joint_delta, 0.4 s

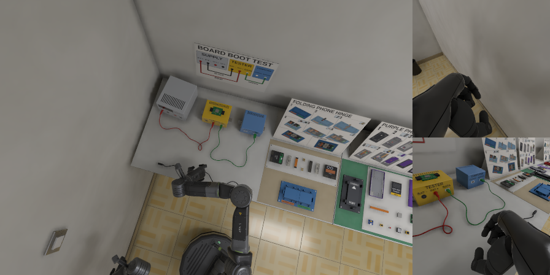R joints 125 60 -126 97 -114 107 -9, 494 -514 91, 35 -33 -88, -66 -75 1, 12, tips 17 28 107, 17 66 108, 6 43 74, -10 40 66, -22 39 60. L joints 132 12 -112 101 -92 106 -1, 525 97 178, 50 1 -87, 1 -100 -1, 14, tips 17 -26 107, 17 -67 108, 7 -43 74, -10 -40 66, -22 -39 60. Torso joints 185. Base. Camera 347 -388 1416, 15 -22 -97, -82 -57 0

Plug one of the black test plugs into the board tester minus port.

R490452505483457394368501t500500500i500500500m500500499r500500500l500500500 L502500501500501501500501i500500500m500500500r500499499l500500500 B500500500
